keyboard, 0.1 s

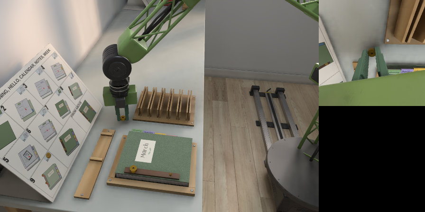R -130 643 689, 0 100 0, 99 0 13, 19. Base. Camera 659, 0 64 77, 100 -1 0

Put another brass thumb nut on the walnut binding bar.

> d9 r14 s15 q5 x19
